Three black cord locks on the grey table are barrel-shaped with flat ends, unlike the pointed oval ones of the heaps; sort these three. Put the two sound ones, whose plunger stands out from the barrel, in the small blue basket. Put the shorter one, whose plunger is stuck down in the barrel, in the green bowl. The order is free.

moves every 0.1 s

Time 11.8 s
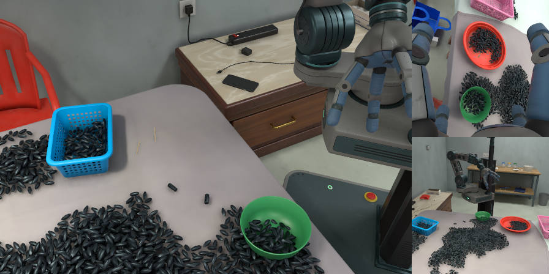C543 R579610386498566425400504506161t500407658i593500658m500593658r407500658e566559505

Rt500501500i503500499m500499500r501500500
Rt500508501i517500491m500498500r502500500
Rt500530507i518500491m500481506r519500506
Rt500535506i517500489m500481505r519500505
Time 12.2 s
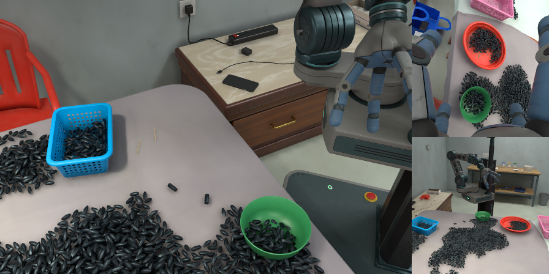C543 R579610386498566425400504506140t500425662i608500650m500584661r416500661e566559505

Rt500535503i513500491m500481505r519500505
Rt500532498i509500493m500480503r520500503
Rt500526496i511500491m500480502r520500502
Rt500519494m500480501r520500501
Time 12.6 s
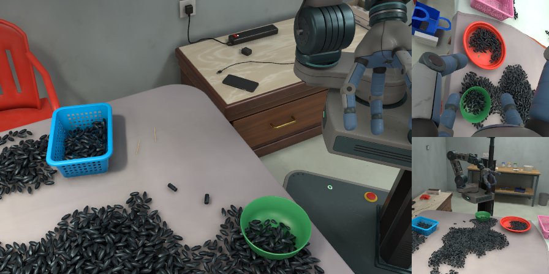C543 R579610386498566425400504506083t500461662i619500642m500564664r436500664e566559505

Rm500480500r520500500
Rm500482499r520500499
Rm500486498r519500498
Rm500491498r519500496
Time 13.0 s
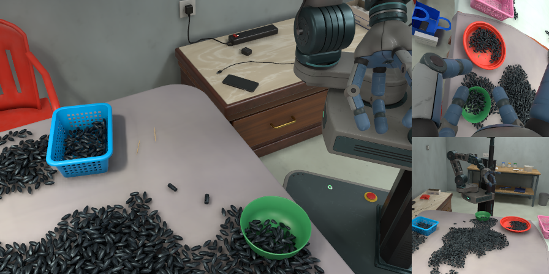C543 R579610386498566425400504506051t500471657i624500638m500541664r462500664e566559505

Rm500493497r519500495
Rm500494497r518500494
R499501501m500497498r509500497
R493506505500502500500m500497498r509500496
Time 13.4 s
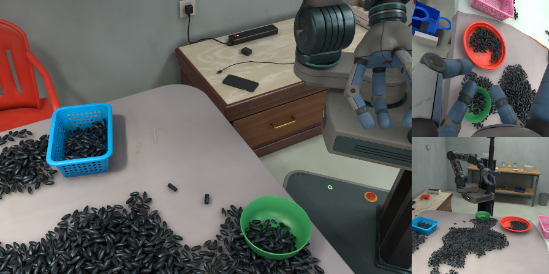C543 R578611387498566425400504507044t500471657i624500638m500534661r480500658e566559505

R485513510500504500500m500497498r508500496
R476522515500506500500m500496498r508500496e514500516
R468528520500507501500m500496498r508500496e526496517
R465532523500508501500r508500495e533492513
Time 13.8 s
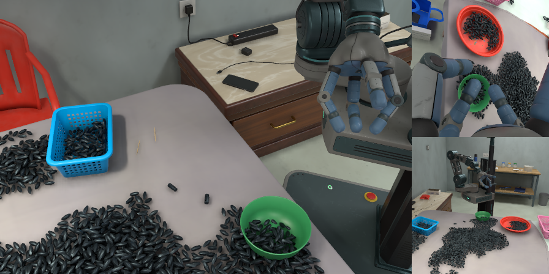C543 R567621394490566426401503516040t500471657i624500638m500530658r489500654e572559511

R464533524499509500500m500498499r508500496e533491505
R463534524499509500500r508500495e529491497
R463533524500509501500r508500495e523492490
R463533524500509501500r507500495e516494484
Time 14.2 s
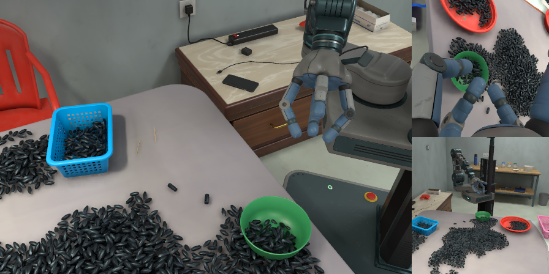C543 R552635404480566427404503528039t500471657i624500638m500529658r499500648e584555510

R463533524500509500500r507500495e508497481
R463533524500509500500r507500495e500500479
R463533524500509501500r507500495e493504479
R463533524500509501500r507500494e488508481
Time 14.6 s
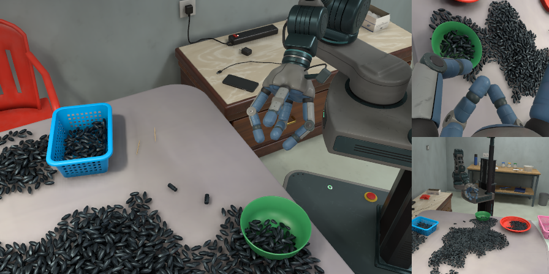C543 R536649414470565430409502541039t500471657i624500638m500529658r507500642e585555501

R463534524500509501500r507500494e481512483
R463534523500509501500r506500494e474513484
R463533523500509501500r506500494e469514486
R463533524500509501500r506500494e467517489
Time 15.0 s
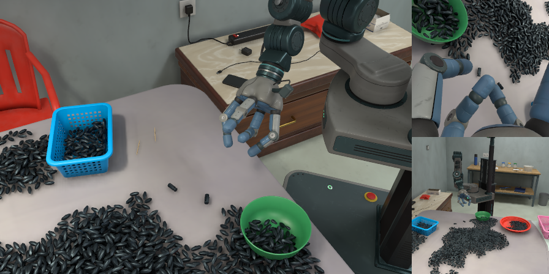C543 R520663424461565435415501552039t500471657i624500638m500529658r514500635e575560495

R463533523500509501500r506500494e469521492
R463533523500509501500r506500493e467522494
R465531522500509501500r505500493
R469528520500508500500r504500494
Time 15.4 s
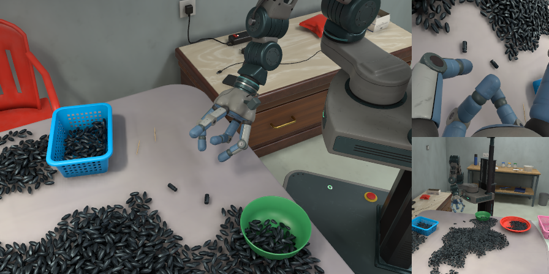C543 R504677433453565440422501562039t500471657i624500638m500529658r520500628e560569492

R474523516500507501500r503500495
R481517512500505501500r502500496
R488512508501503500500r501500496
R494505504r501500497
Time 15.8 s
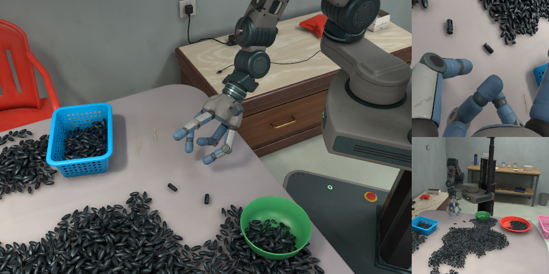C543 R497683438449565443426500567039t500471657i624500638m500529658r523500623e553575492

Rr501500497
Rr501500497
Rr501500497
Rr501500497
R497501495r500500497
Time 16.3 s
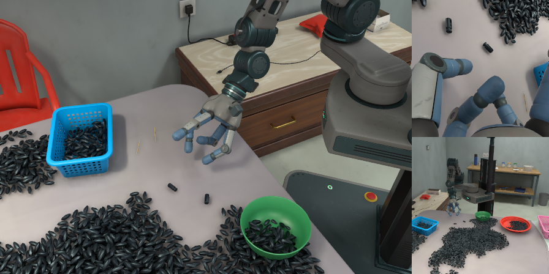C543 R497683438449565444426500567039t500471657i624500638m500529658r524500619e552575492

R491503489r500500497
R483506480500501500500r500500497
R477509474r500500497
R476509472r500500497
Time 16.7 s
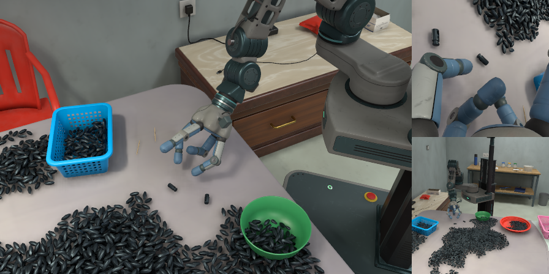C543 R491686431449565444426500568039t500471657i624500638m500529658r524500615e548578486

R479508475r500500497
R484505481r500500497
R488503486r500500497
R493502492r500500497
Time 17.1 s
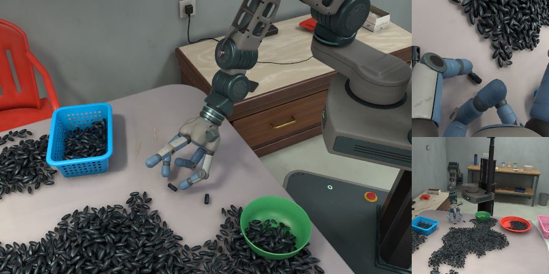C543 R483688422449565444426500568039t500471657i624500638m500529658r524500611e543582480

Rr500500497
R500500499r500500497
Rr500500497
Rr500500497
R500501500r500500497
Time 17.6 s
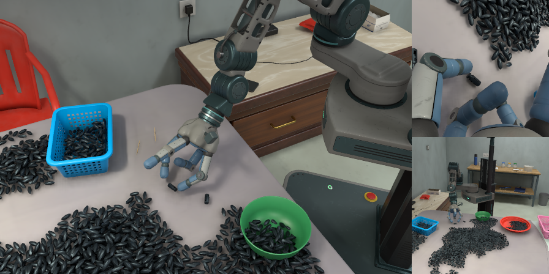C543 R482688421448565444426500568039t500471657i624500638m500529658r524500607e542583479

R500503499r500500497
R499504499r500500497
R499505499r500500497
R499505499r500500497
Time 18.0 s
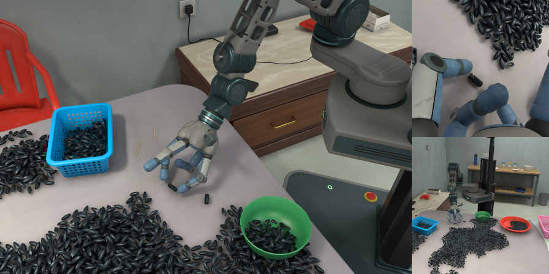C543 R482690421449565444426500568039t500471657i624500638m500529658r524500604e541584478

R499505499r500500497
R499505500r500500497
R500504500r500500497e501505501
R500504500r500500497
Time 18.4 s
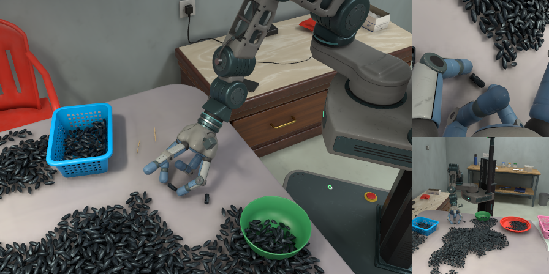C543 R482692420448565444426500568039t500471657i624500638m500529658r524500600e541586478

R501505500
R500505500
R500500500
Rt500501500m500499500
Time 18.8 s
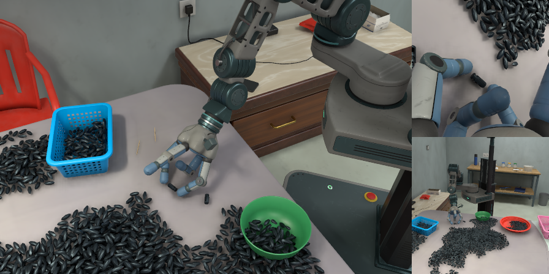C543 R482693420448565444426500568039t500471657i624500638m500529657r524500599e541587478

Rt500501501
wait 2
Rt500499500
Rt500498499
R499500500500501501500t500497498m500501500
hold
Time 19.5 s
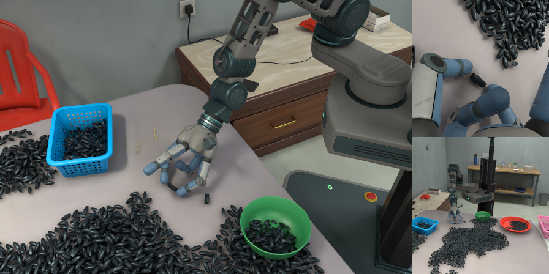C543 R482693421448565444427500568038t500471657i624500638m500528657r524500599e541587478

Rt500499500
Rt500501501
Rt500502501
hold
Rm500498500
Rt500505501m500496500
Rt500506501
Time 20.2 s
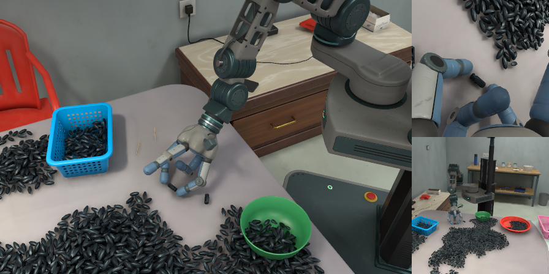C543 R482693420447564444427500568036t500472657i624500638m500527657r524500599e541587477

Rt500506500m500496500
Rt500507500m500496501
Rt500507499
Rm500496500
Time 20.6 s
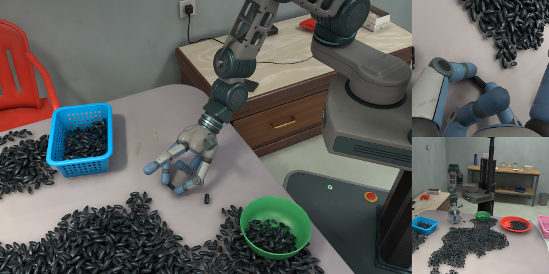C543 R482693420447564444427500568024t500480658i624500638m500523658r524500599e541586477

Rm500495499
Rt500502498m500493498
Rt500500497m500492497
Rt500498498m500491496
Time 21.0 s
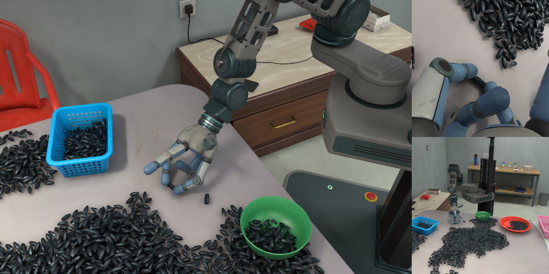C543 R482693421447564444427499568023t500481657i624500638m500522658r524500599e541586477

hold
hold
Rt500503501
R500498500
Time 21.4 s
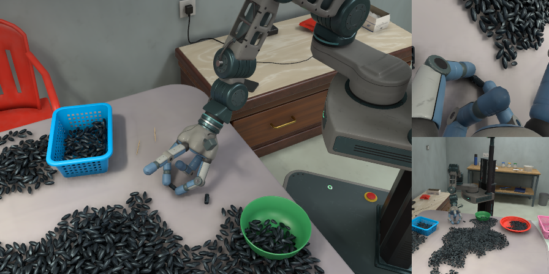C543 R482693420447564444427500568023t500477657i624500638m500519657r524500599e541587477

R500493501
R499487501
R496480502500502500500
R492475503500503500500
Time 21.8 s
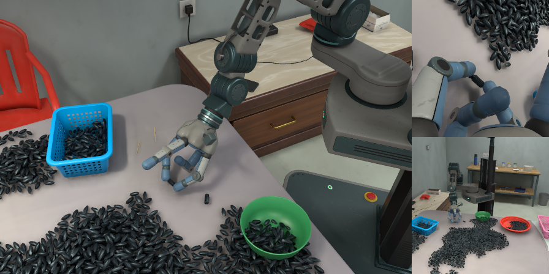C543 R481688421447564445428499569022t500477659i624500638m500519657r524500599e543583479

R488470505499505500500
R482466508500508500500
R475463511500511500500
R470462513500514500500
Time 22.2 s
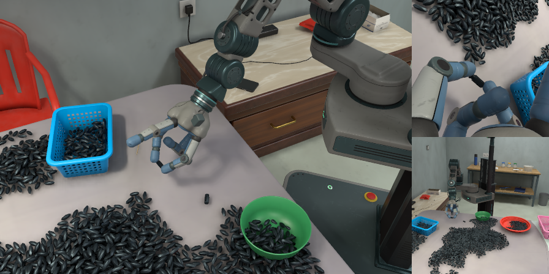C543 R474674424441564450435500576022t500477659i624500638m500519657r524500599e548575482

R464468516500517501500
R459475518500518501500
R456486519500519501500
R455494520500520501500
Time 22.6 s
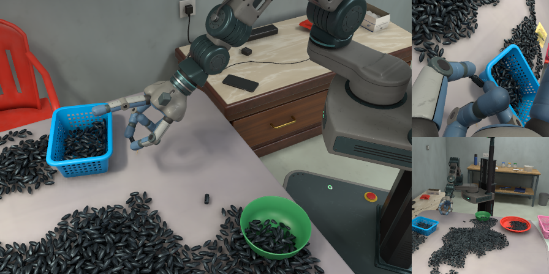C543 R457663432430563466457500590022t500477659i624500638m500519657r524500599e547572481

R456499519500520501500
R456500519500520501500e480518484
R456502519500520502500
R456504520500520502500
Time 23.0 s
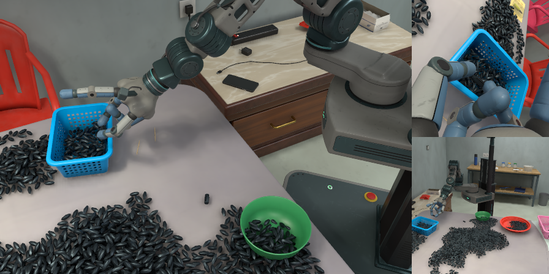C543 R438663441423563487484500599022t500477659i624500638m500519657r524500599e539578475

R456508518501520501500
R457511518501519501500
R462514516501517501500
R468514514500514502500
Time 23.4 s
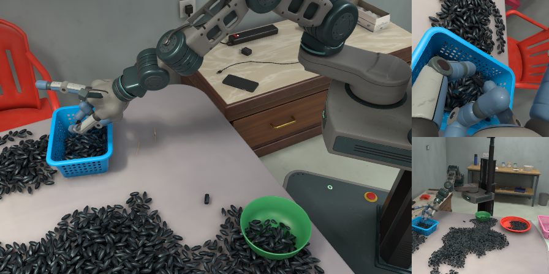C543 R420667450422563508511500599022t500477659i624500638m500519657r524500599e527589466

R477512510500510502500
R485509507501507501500
R493505503
hold
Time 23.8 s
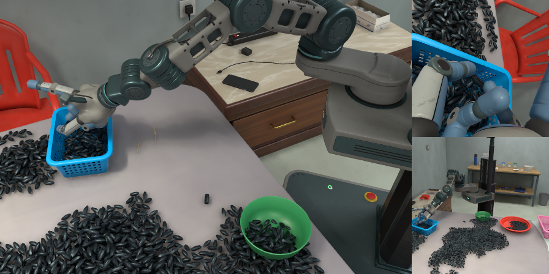C543 R413671453423562517522500598022t500477659i624500638m500519657r524500599e521596462

hold
R500500500
hold
R500504499499500498500
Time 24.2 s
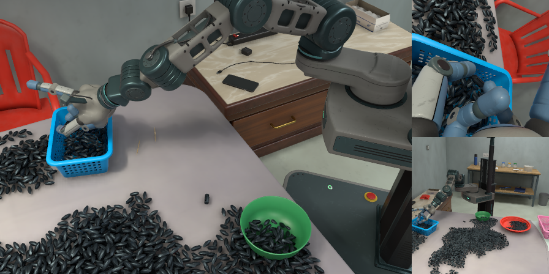C543 R413671453423562517522500598022t500477659i624500638m500519657r524500599e521596462

R499510499499500495500
R498517498498500491500
R498522497497500488500
R498523498497500487500
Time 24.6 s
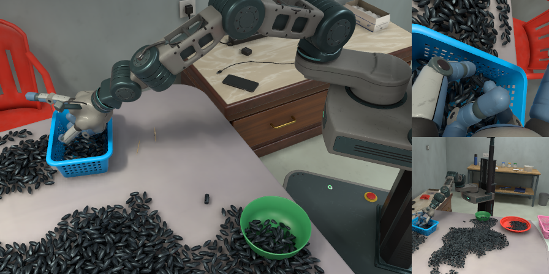C543 R413677452431570516522500598022t500477659i624500638m500519657r524500599e518599461

R498520498497500488500
R499516498498500491500
R500511498499499494500
R500507499499499496500
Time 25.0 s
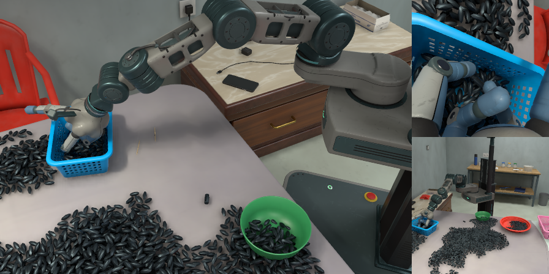C543 R413685451441580513522499598022t500477659i624500638m500519657r524500599e514604460

hold
hold
hold
R500500500500501499500
R499501500499501497500
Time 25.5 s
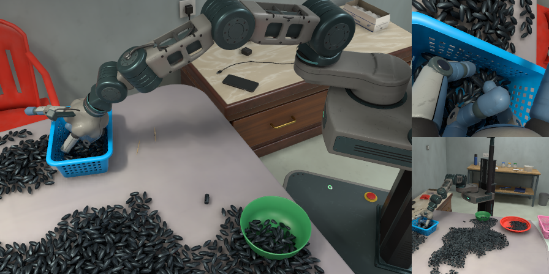C543 R413686451443581513522500598022t500477659i624500638m500519657r524500599e513605460

R499503500499500496500
R499503501499500495500
R499503500499500495500
R499502500499500495500
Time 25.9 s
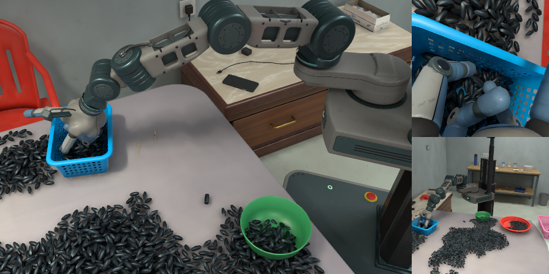C543 R412687451449585512522500598022t500477659i624500638m500519657r524500599e511608460

R500502501499500496500
R499501501499500497500
Rt500504498m500503502
R500501500t500506497m500504502
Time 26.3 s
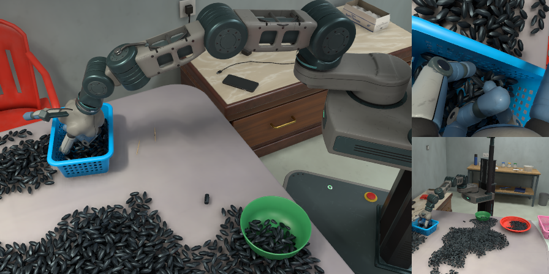C543 R412688451453587511522500598023t500478658i624500638m500520657r524500599e510610459

Rt500508496m500504502
Rt500507496m500501500
Rm500496498
Rt500501500m500493497
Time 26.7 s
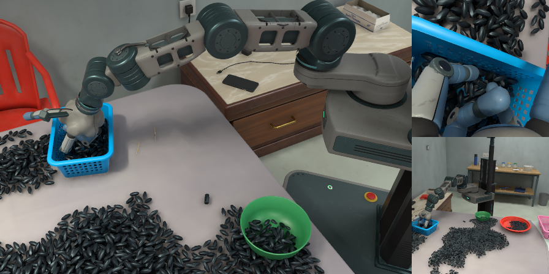C543 R412688451452587511522500598022t500484655i624500638m500525660r524500599e510610459

hold
hold
hold
hold
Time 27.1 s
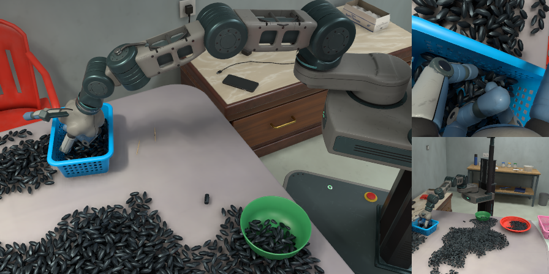C543 R412688452452587511522500598023t500482656i624500638m500523659r524500599e510610459

hold
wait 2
Rt500495499m500504500
hold
Rt500495499
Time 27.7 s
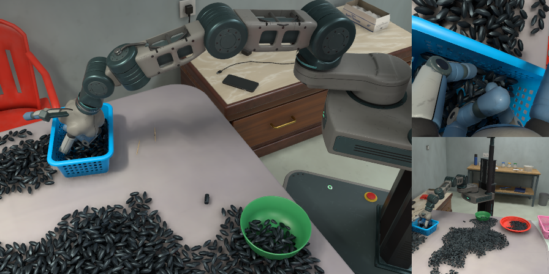C543 R412688452452587511522500598026t500480656i624500638m500524658r524500599e510610459

Rt500493501m500504500
hold
Rm500501499
Rt500498501
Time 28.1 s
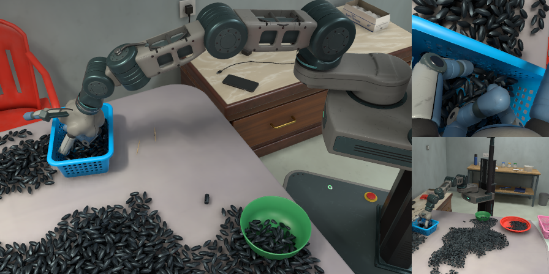C543 R412688452453587511522500598036t500473656i624500638m500528658r524500599e510610459

Rt500497503
hold
Rt500497503
Rt500498501
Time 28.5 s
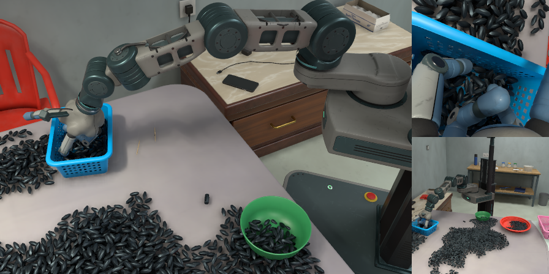C543 R412688452453587511522500598038t500471659i624500638m500528657r524500599e510610459

Rt500499499
Rt500500497
hold
Rt500501499
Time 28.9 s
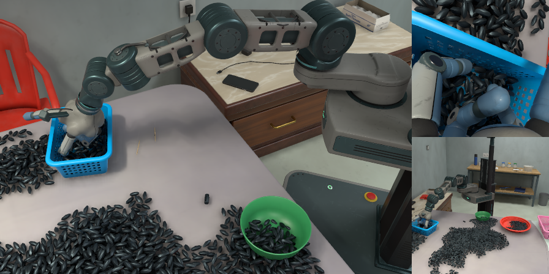C543 R412688452452587511522500598038t500471657i624500638m500528657r524500599e510610459

hold
Rt500501501
R500500500
hold
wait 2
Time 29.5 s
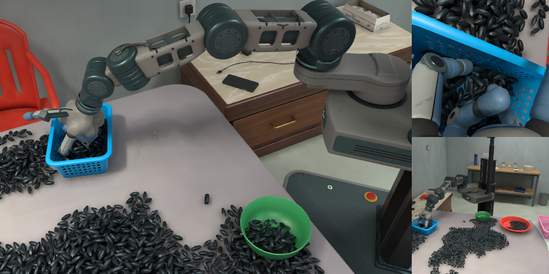C543 R412688452452587511522500598037t500472657i624500638m500528657r524500599e510610459

hold
hold
hold
hold
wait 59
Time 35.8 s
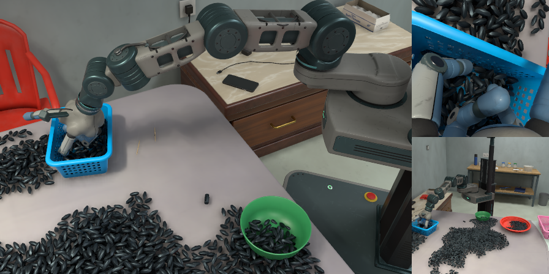C543 R412688452452587511522500598037t500472657i624500638m500528657r524500599e510610459

hold
hold
R500498500501500503500
R501495500502500507500
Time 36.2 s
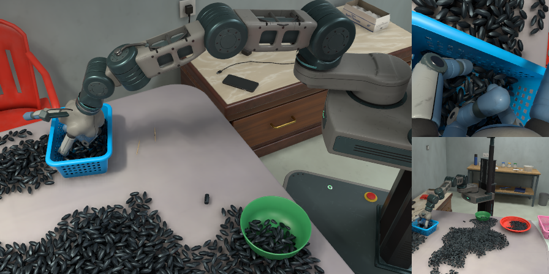C543 R412687451451587511522500598037t500472657i624500638m500528657r524500599e510609459

R503487501503500512500
R504480501503500516500
R506472501503500518500
R510468500504499518500e523477504
